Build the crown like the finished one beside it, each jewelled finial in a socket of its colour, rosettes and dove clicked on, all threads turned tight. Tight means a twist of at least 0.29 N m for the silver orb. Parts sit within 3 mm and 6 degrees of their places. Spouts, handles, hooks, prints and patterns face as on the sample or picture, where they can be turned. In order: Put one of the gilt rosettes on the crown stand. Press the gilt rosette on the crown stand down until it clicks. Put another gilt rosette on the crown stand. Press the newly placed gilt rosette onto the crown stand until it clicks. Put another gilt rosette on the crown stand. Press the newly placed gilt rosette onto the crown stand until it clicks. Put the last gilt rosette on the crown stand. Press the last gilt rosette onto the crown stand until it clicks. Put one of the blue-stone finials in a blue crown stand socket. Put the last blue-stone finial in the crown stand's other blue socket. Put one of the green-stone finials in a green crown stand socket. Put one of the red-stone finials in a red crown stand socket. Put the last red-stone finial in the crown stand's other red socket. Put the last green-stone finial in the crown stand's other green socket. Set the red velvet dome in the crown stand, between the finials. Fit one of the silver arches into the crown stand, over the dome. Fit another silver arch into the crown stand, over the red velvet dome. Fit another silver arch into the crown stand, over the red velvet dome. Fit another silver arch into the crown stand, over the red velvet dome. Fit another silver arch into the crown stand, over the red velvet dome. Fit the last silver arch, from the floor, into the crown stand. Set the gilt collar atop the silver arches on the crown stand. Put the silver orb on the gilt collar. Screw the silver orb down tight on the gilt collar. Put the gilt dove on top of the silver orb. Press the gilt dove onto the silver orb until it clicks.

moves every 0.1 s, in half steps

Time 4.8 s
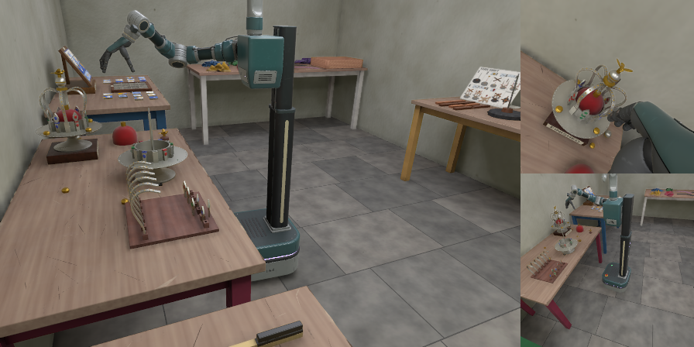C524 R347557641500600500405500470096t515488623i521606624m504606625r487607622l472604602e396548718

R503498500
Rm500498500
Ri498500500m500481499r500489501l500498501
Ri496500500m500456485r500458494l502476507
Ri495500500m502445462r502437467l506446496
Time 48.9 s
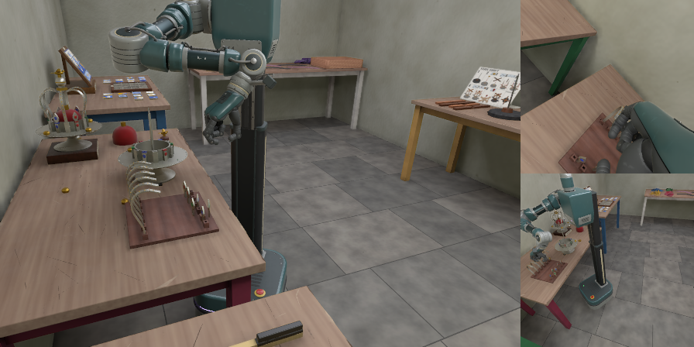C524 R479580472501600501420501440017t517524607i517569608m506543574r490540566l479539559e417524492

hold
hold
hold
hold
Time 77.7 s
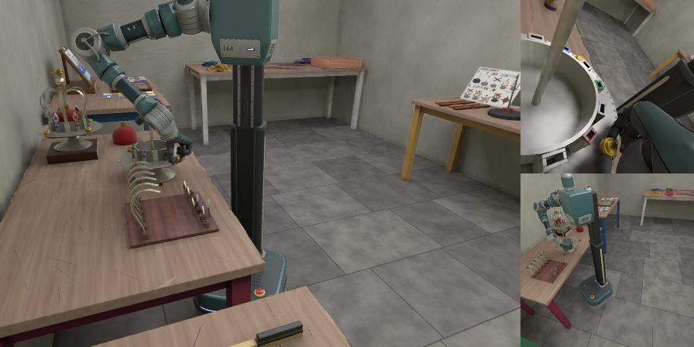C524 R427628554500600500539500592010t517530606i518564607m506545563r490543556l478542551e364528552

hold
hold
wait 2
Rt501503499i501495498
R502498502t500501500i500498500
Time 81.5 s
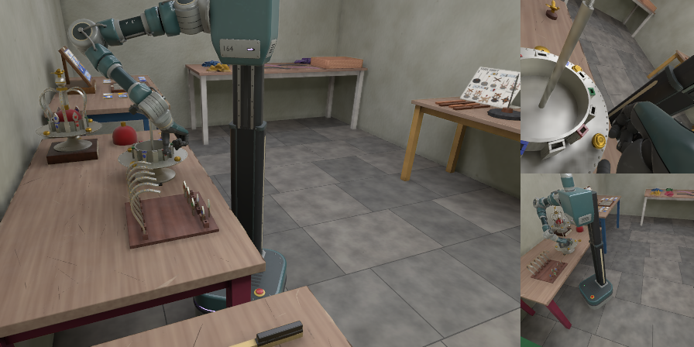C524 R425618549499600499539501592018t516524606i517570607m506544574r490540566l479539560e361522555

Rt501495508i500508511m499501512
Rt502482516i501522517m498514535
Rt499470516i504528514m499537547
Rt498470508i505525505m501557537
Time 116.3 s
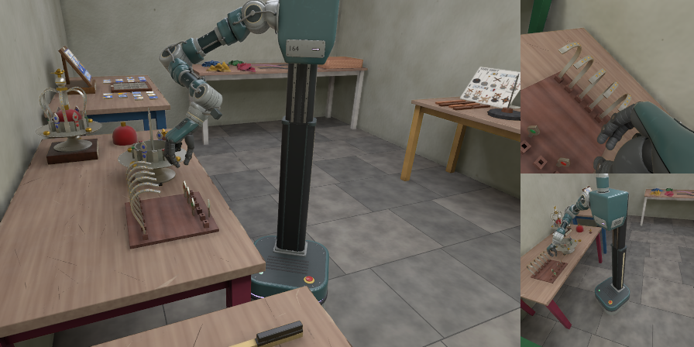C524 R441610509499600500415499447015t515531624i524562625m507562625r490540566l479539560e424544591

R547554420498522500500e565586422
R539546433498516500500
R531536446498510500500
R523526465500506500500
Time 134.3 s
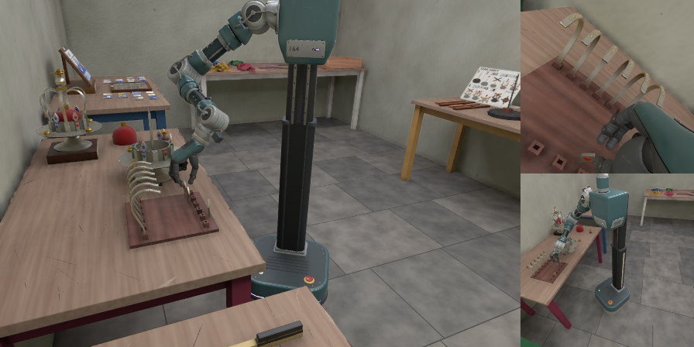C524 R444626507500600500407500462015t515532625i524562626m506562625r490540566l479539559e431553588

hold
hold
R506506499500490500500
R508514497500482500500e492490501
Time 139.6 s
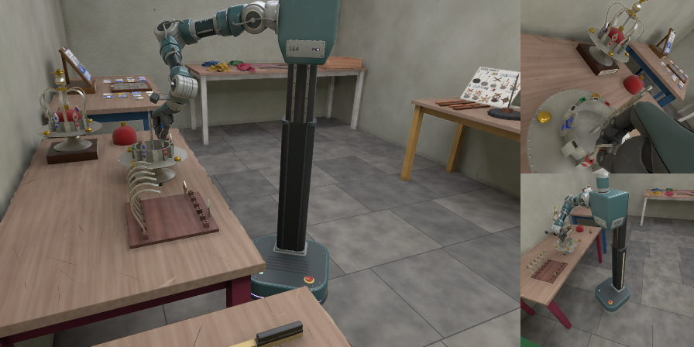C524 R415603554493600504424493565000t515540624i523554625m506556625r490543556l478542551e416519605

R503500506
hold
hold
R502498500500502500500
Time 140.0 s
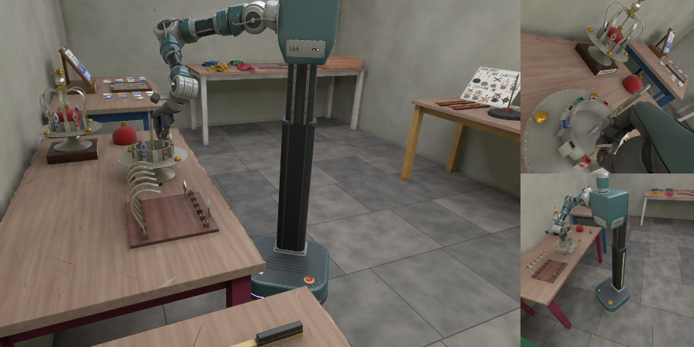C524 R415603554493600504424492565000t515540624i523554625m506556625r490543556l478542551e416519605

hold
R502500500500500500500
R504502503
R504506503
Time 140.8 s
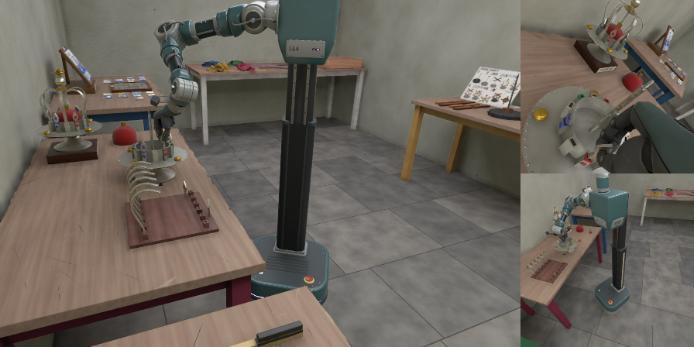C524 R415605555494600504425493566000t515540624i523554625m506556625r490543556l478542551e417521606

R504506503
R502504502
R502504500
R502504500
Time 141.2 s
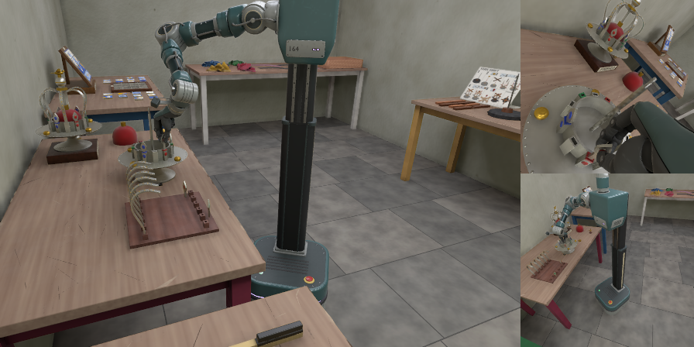C524 R415606555494600504425492566000t515540624i523554625m506556625r490543556l478542551e417522606

R502506500
R504510501
R504512501
R502496500
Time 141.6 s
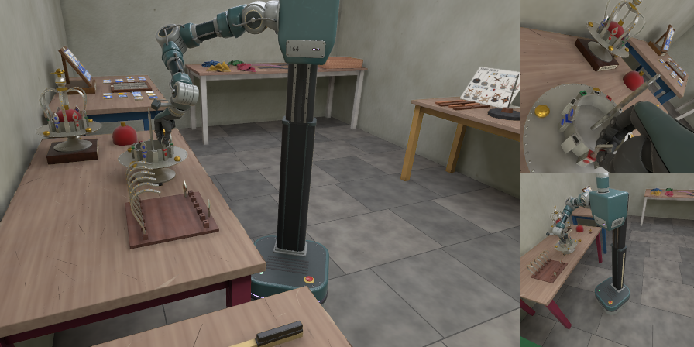C524 R416608555494600504425492566000t515540624i523554625m506556625r490543556l478542551e417524606

hold
R500494500
hold
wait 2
R504496503
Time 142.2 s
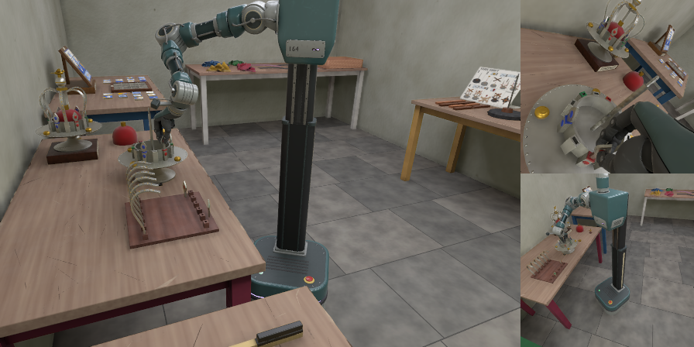C524 R415607555494600504425492566000t515540624i523554625m506556625r489543556l478542551e417523606

R503496504
R501500504
R502502502
R504502503
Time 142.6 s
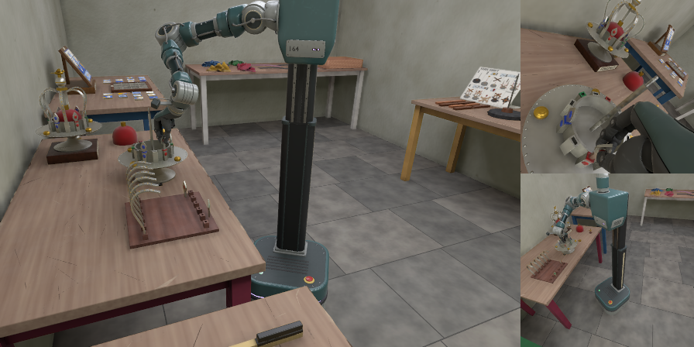C524 R415607555494600504425492566000t515540624i523554625m506556625r489543556l478542551e417523606

hold
hold
hold
R502504500t502525489i498488495m500489494r500500501l501499501
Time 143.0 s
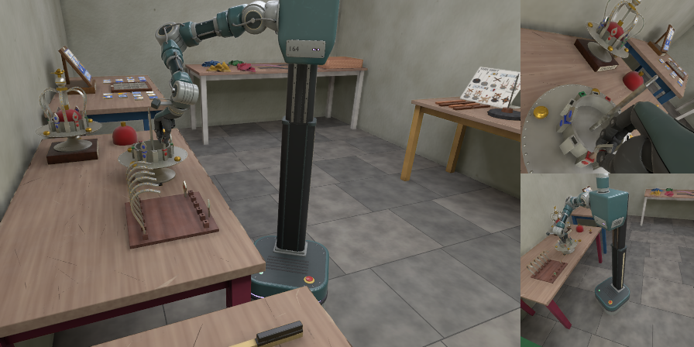C524 R415607555494600504425492566000t515540624i523554625m506556625r490543556l478542551e417523606

R502508500t505537478i496481490m499482489
R502512500t505538477i495480490m499481489
R502512500t506539477i495480490m498480488
R502512500t506538477r500500499l500501500
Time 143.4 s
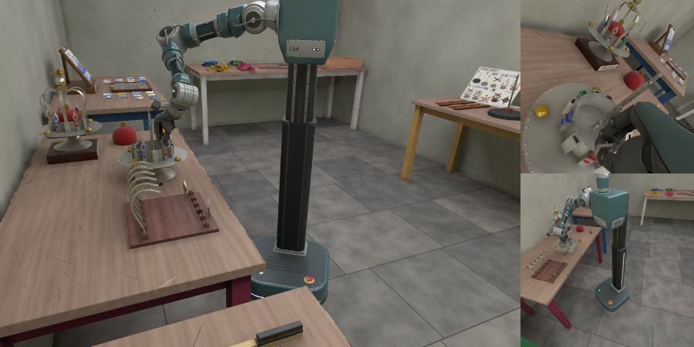C524 R415609555494600504425492566000t514541623i525553625m506556625r490543557l478541551e418525606

R502514500
R502514500
R504514501
R504514501
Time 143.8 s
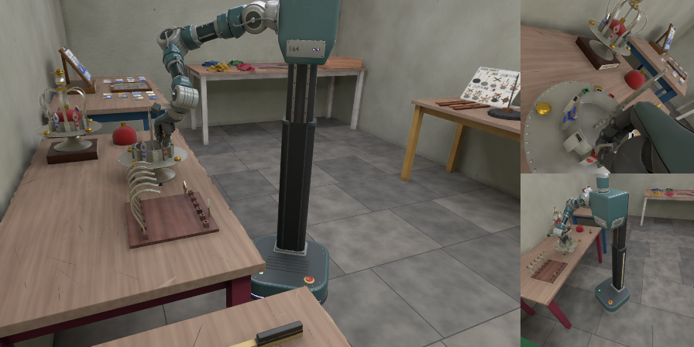C524 R415611555494600504425492566000t514542623i524554625m506556624r490543556l478542551e418527606

R502512500
R502514500
hold
hold
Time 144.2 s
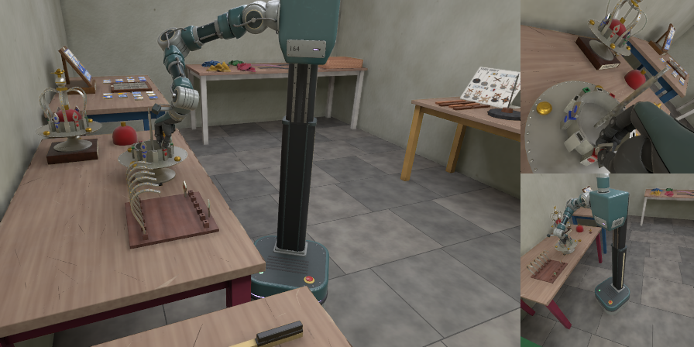C524 R415611555493600504425492566000t514542623i524554625m506556624r490543556l478542551e419528606

R502516500
R502518500
Rt507539476i495479490m499481489
hold
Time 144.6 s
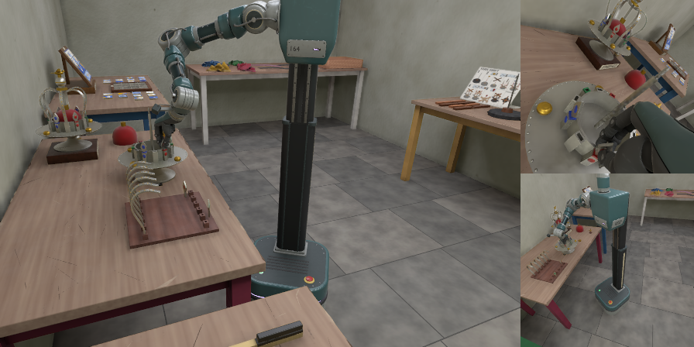C524 R415612555493600504425492566000t514542623i524554625m506556624r490543556l478542551e419528606

hold
Rt504521490i498489495m500490495
R504516503t501500500i500500499m501500500
R504514503t500499500i500501500
R502506500t500499500i499502500m500501500
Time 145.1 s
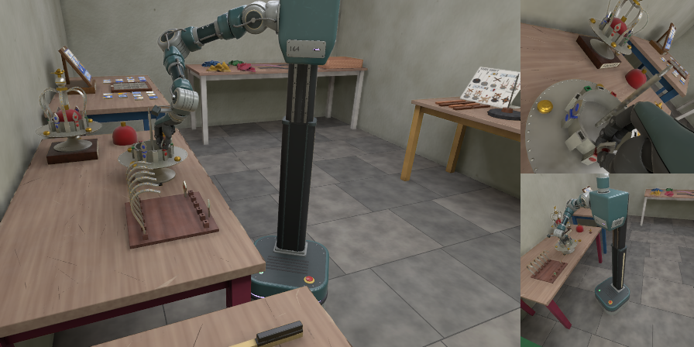C524 R415613555494600504425492566002t514539624i524555625m506557625r490543556l478542551e419528606

R504496501t500499500i500502500m499502500
R504490501t500499500i500503500m499503500
R502482500t501494500i500505500m500505500r500498503l501498502
R502474498r500497504l500499503
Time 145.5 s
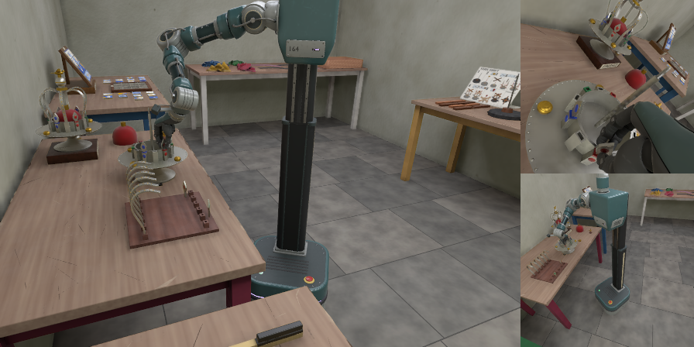C524 R415611555494600504425493566007t514537624i524559625m505560625r490542557l478542552e418527606

R503466492500496500500m501502500r500498506l501498505
R504460482500488500500r500500504l500499504
R505466466498478500500r500500503
R507476450498466498500t501499501r500500502l500500502
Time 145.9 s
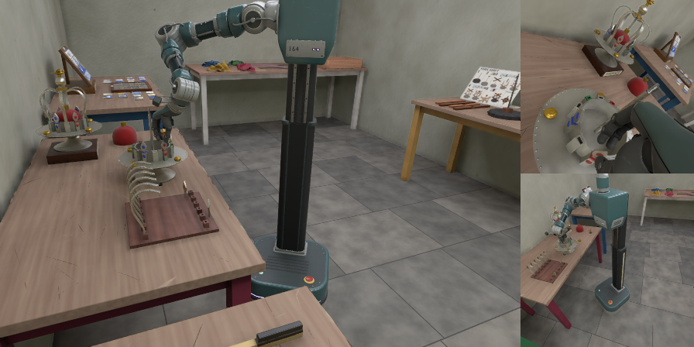C524 R415604551493600503420493559014t514533624i524561625m506563625r490541563l478540557e417523605

R512496437501452496500r500500502
R517516430501442496500r500500502l501500502
R525534431498438498500r500500502
R535544436498434498500
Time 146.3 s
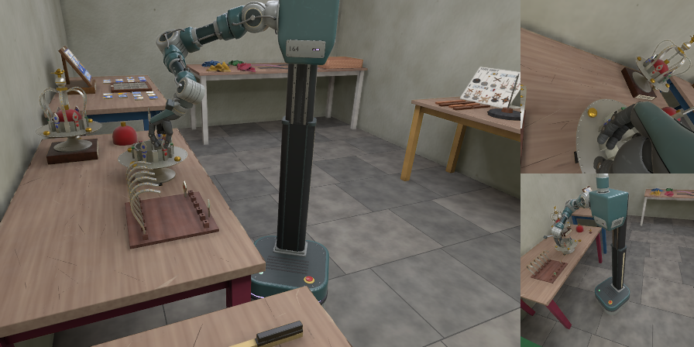C524 R419607536496600501403496522015t515532625i524561625m506562625r490540565l479540559e419530603

R544548443499434496500
R551550450501436496500
R556550457501442496500
R557548465501450496500e512526489
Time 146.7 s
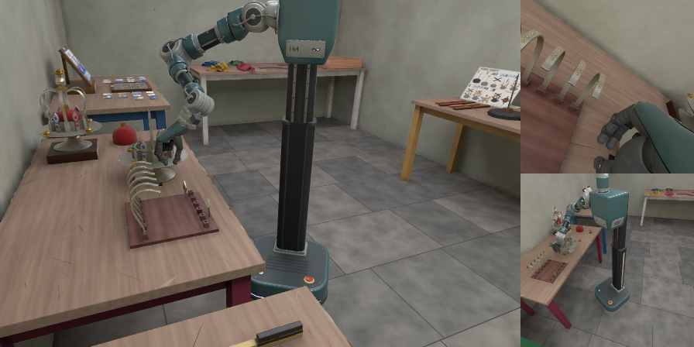C524 R428616525498600500402498480015t515532625i524561625m506562625r490540566l479540559e422538601

R552542475500462498500
R543534480498474498500
R530524488498486498500
R517512494500494500500
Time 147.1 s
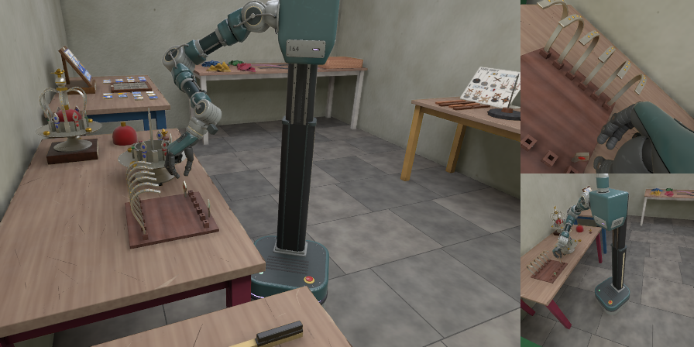C524 R438625519500600500411500455015t515532625i524561625m506562625r490540566l479540559e424543599

R510504499
hold
hold
R504506499498490500500
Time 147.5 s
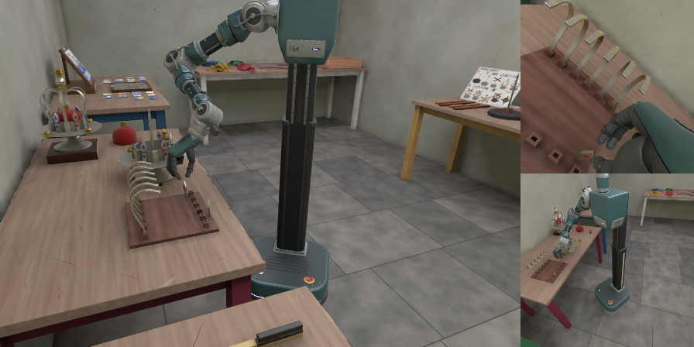C524 R439625519500600500411500454015t515532625i524561625m506562625r490540566l479540559e425544598

R509516495498480500500
R508526497498480500500
R506530497498484500500
R506530499498490500500
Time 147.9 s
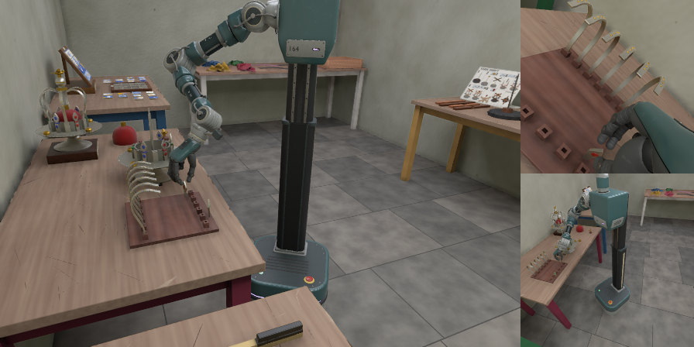C524 R440631517500600499418499443015t515532625i524561625m506562625r490540566l479540559e425545599

R504526501
R502518502
R500510502500500500500
hold
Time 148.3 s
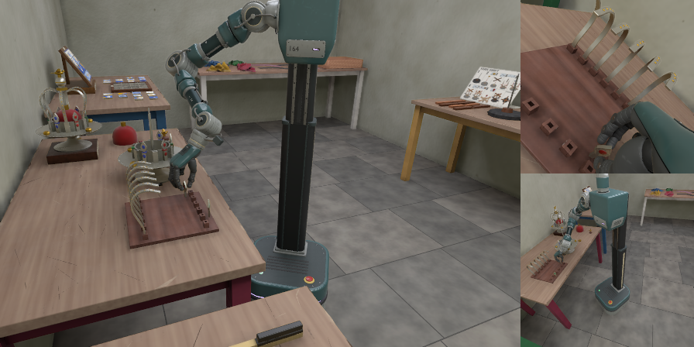C524 R440635517500600499419499441015t515532625i524561625m506562625r490540566l479540559e427547599

hold
hold
Rt500506500i500496501m500496501
hold
Rt500506500i500495500m500495500
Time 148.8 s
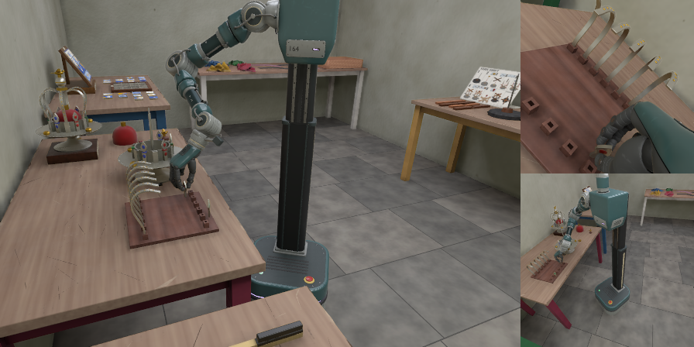C524 R440635517500600499419499441007t515537625i524558626m506559626r490540566l479540559e427547599

Rt500505500i500493500m500494500
Rt500505500i500493500m500494500
Rt500501500i500495500m500497500
Rt501508497i499495498m500497498
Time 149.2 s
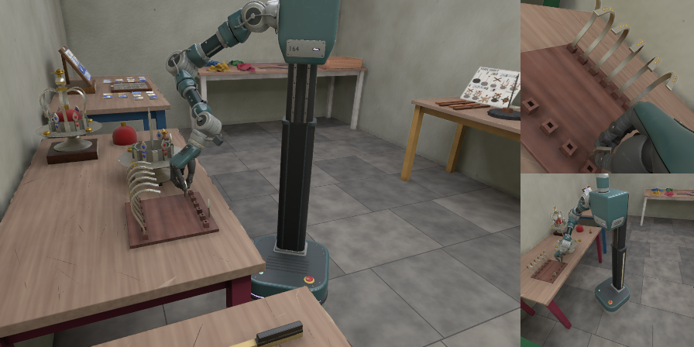C524 R440635517500600499419499441002t515537626i525554627m507555626r490540566l479540559e427547599

Rt501516494i498494497m499495497r500500497l500500498
Rt502521492i497492496m499493496
Rm499492496r500500497l501500497
R504496501i498490496m499491495r500500497
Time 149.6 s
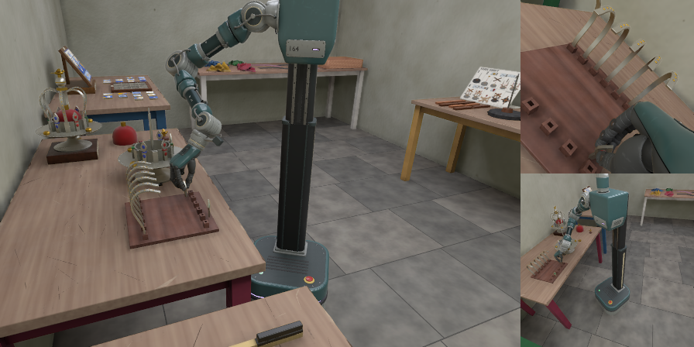C524 R440635517500600499419499441000t515540624i523554626m506555626r490540563l479540556e427547599

R504490501l501501498
R502480500r500500497l500500498
R502470500
R502464502r500501497l500500498
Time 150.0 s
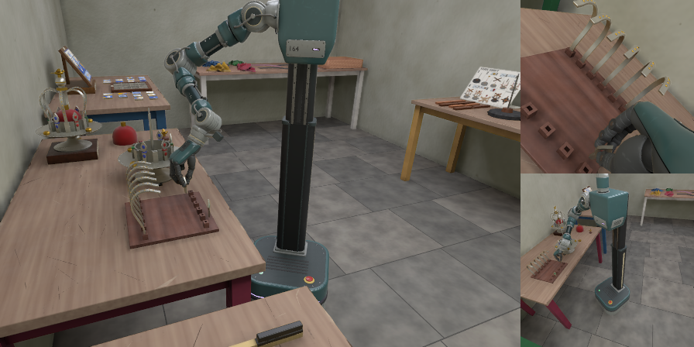C524 R440630517500600499419499441000t515540624i525554626m506555625r490540560l479540554e426545599

R502462502
R502466502i497490496r500501498l500501498
R504476501
R502486500r500501498
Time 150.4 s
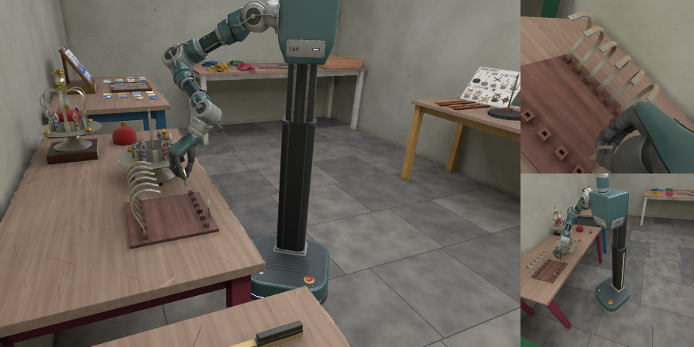C524 R441624517500600499419499441000t515540624i524554626m506555625r490541557l478541552e424541600

R502492500l500501499
hold
hold
hold
R481482508500492500500
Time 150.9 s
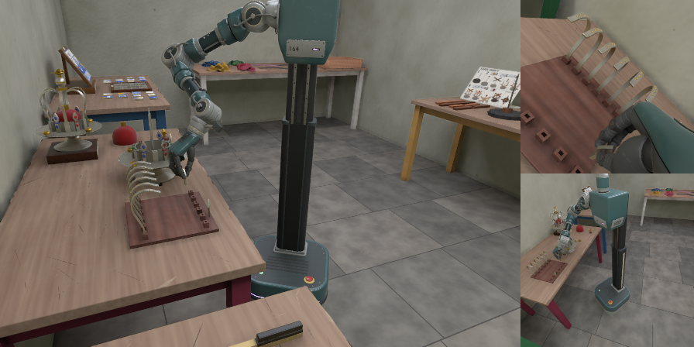C524 R440624517500600499419499441000t515540624i524554626m506555625r490542556l478542551e423541600

R458462515500482500500
R441446520500470500500
R434442525500462502500
R432442527500456502500
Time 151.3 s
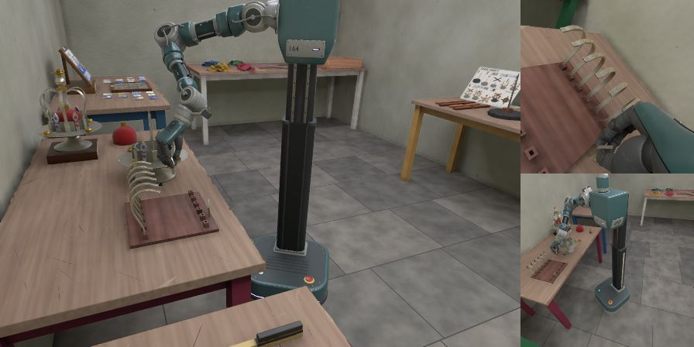C524 R428614521500600498433499426000t515540624i524554626m506555625r490542556l478542551e416519604

R432446529500454500500
R433448531498452500500
R441450532498450500500
R447454535500452500500
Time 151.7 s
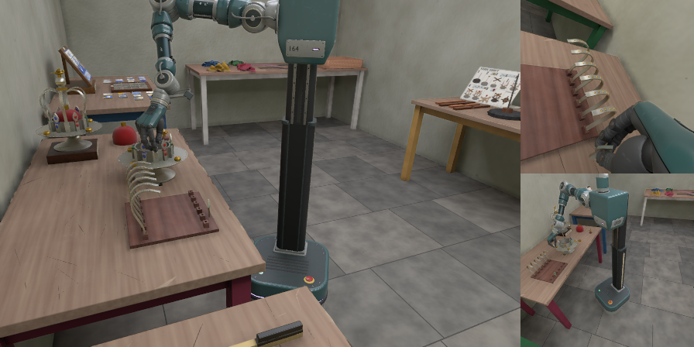C524 R413603527500600497464497407000t515540624i524554626m506555625r490542556l478542551e415491604

R451458538500456500500
R458462541500460500500
R466464540500462500500e513498552
R468462542500460498500e513496542
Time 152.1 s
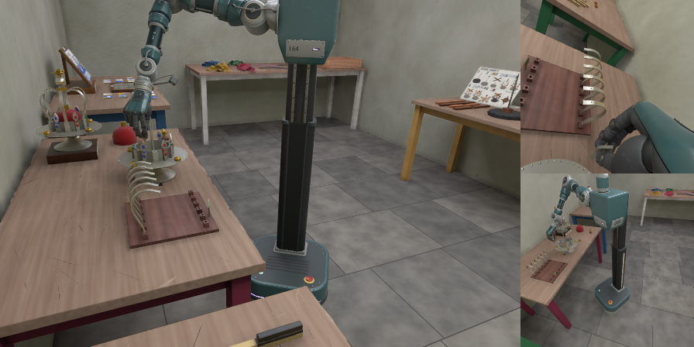C524 R403594536500600497494497400000t515540624i524554626m506555625r490542556l478542551e418484613

R465456548498454498500
R466450560498448500500
R466446570498442500500t503518493i497489496r499501500
R469450581500438498500
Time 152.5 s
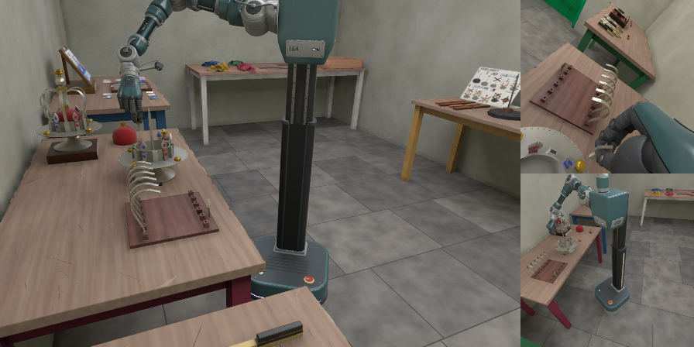C524 R395584548501600496533496406000t515540625i524554626m506555625r490542556l478542551e421482621

R470458587500438498500
R476480588500446498500
R481508584500454498500
R486544571500466498500
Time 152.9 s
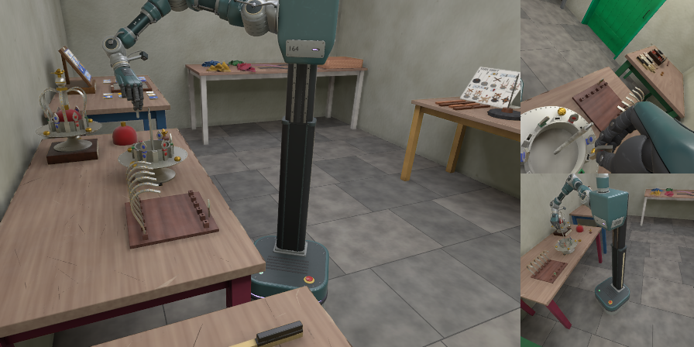C524 R389580567503600496568495427000t515540625i524554626m506555625r489543556l478542551e421483622

R491572555500478498500
R495584538500488500500
R499582522
R502564512502498500500
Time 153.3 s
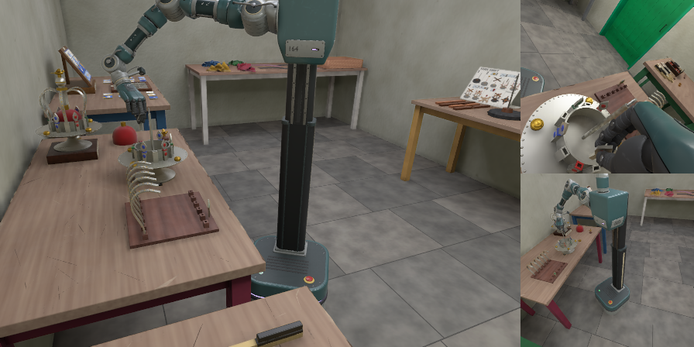C524 R387597576504600496575494434000t515540625i524554626m506555625r489543556l478542551e417493616

R503544508
R501522504
hold
hold
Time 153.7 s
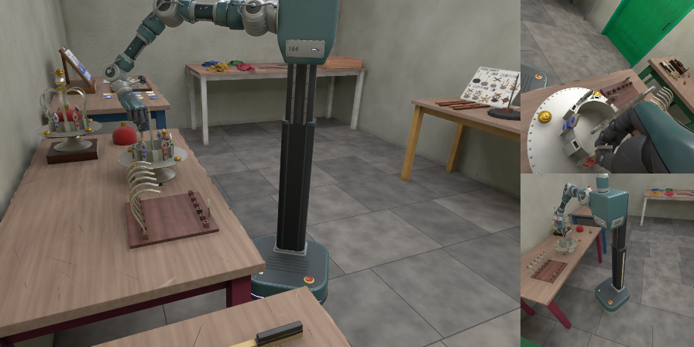C524 R387603577504600497576495435000t515540625i524554626m506555625r489543556l478542551e416497612

R504498501
hold
hold
R504498499
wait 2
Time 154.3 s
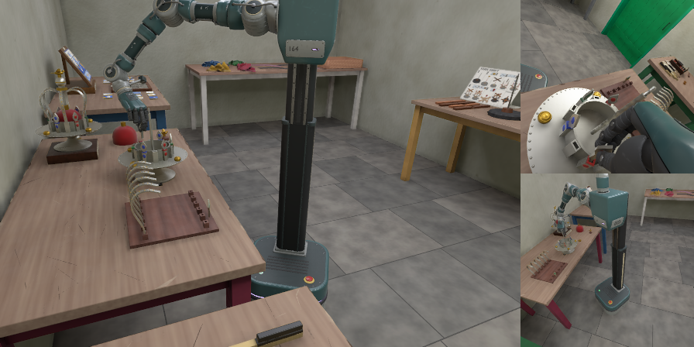C524 R387603577504600497576495435000t515540625i524554626m506555625r489543556l478542551e416497613

R501498496500498500500i497488495m500492496
R499496494500496500500
R499496492
R499496494500498500500
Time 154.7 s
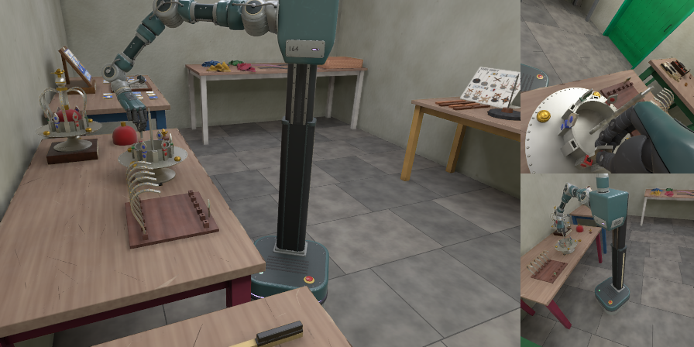C524 R386603576504600497577495436000t515540625i524553626m506555625r489543556l478542551e416497612

hold
hold
hold
R504500499
R502504500
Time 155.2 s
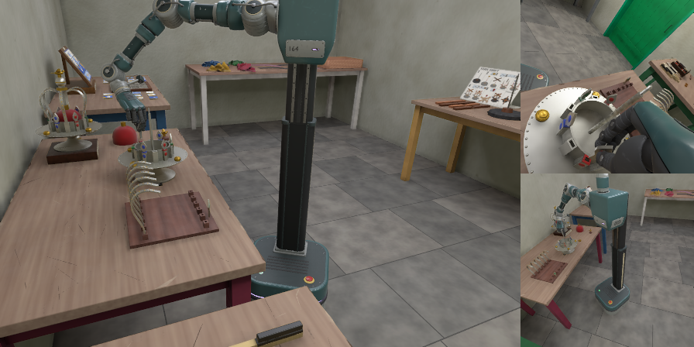C524 R386603575505600497577494437000t515540625i524553626m506555625r489543556l478542551e416498612

R502508500500502500500
R502508500
R502506500
R504504503
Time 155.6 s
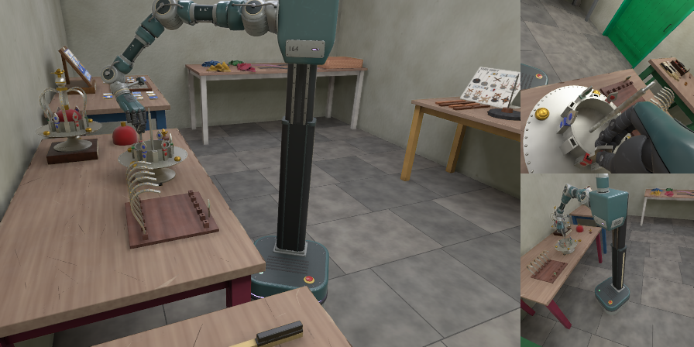C524 R386605575505600497577494436000t515540625i524553626m506555625r489543556l478542551e415499611

R504504503
R504504501
R502504500
R502504500
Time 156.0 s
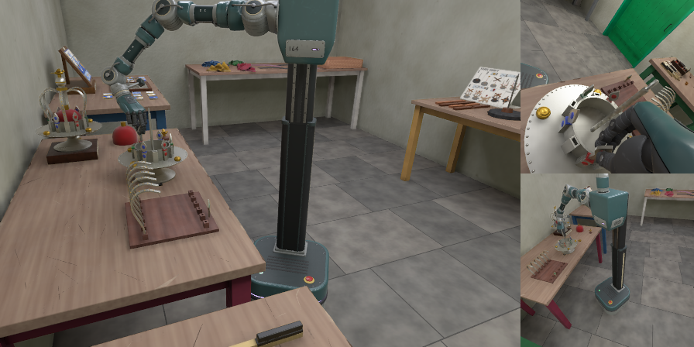C524 R386606575505600497577494436000t515540625i524553626m506555625r489543556l478542551e415500610

R504506501
R504508501
R502498500
hold
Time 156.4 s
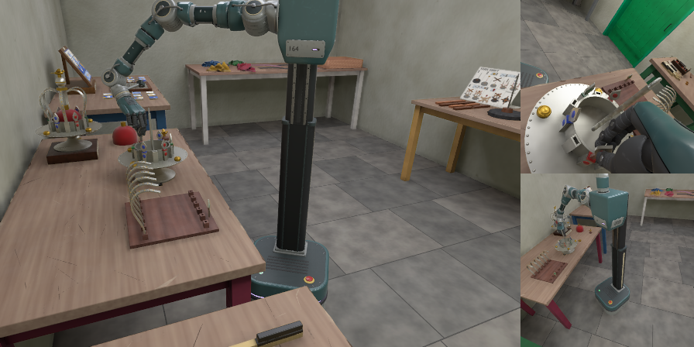C524 R386607575505600497577494436000t515540625i524553626m506555625r489543556l478542551e415501609

hold
hold
hold
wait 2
R504496499
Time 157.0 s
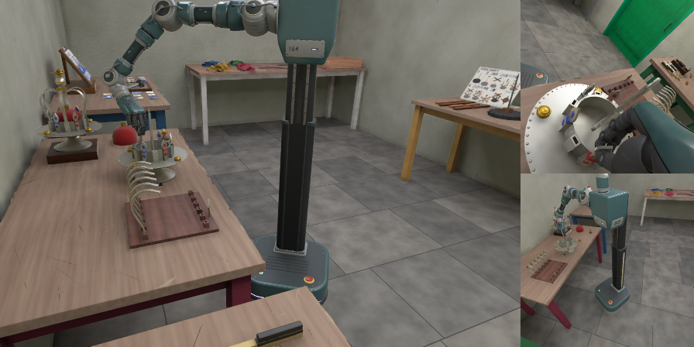C524 R386607575505600497577494436000t515539625i524553626m506555625r489543556l478542551e415501610

R504496497t504519493
R504500499
R504504499
hold
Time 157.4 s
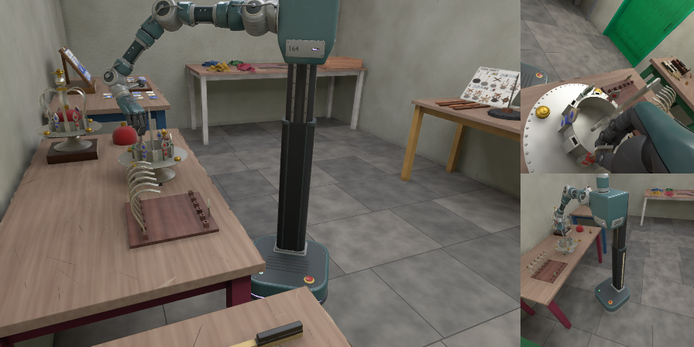C524 R386607575505600497577494436000t515539625i524553626m506555625r489543556l478542551e415501610

hold
hold
R502504500t505530486i495483492m499487493
R502508500t508542474i494476487m498480488
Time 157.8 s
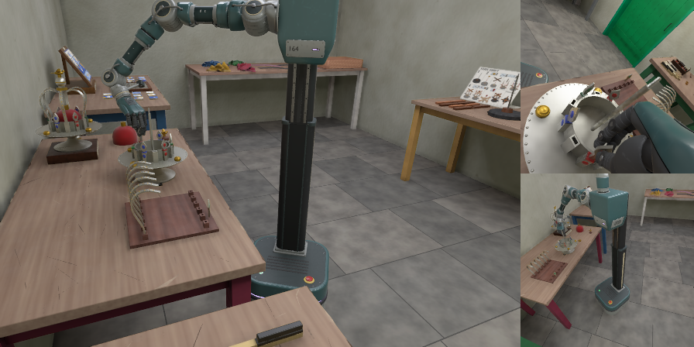C524 R386608575505600497577494436000t515540625i527551625m506555625r489543556l478542551e415501609

R504510501t508544472i492476486
R504514503i490476486
R504516501t509543473
R502516500i494475486
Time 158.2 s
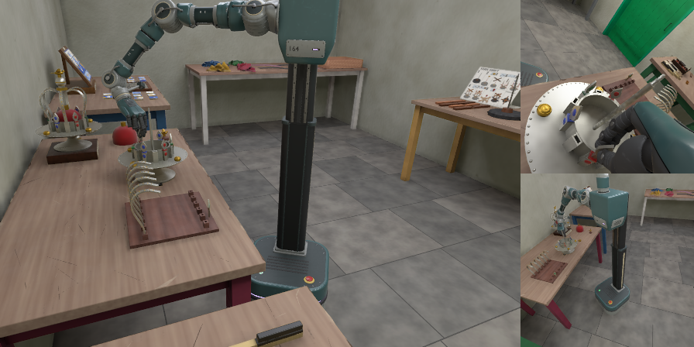C524 R386609575505600497576494436000t514541624i524553626m507555625r489543556l478542551e415502608

R502516500
R504518501
R504516501
R502516500500500500500
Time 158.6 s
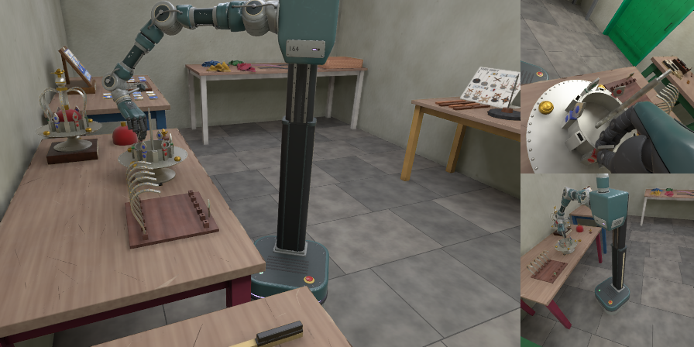C524 R386611575505600496576494436000t514541624i523553626m507555625r489543556l478542551e415504607

R502514500
hold
hold
R504516499
R504518499
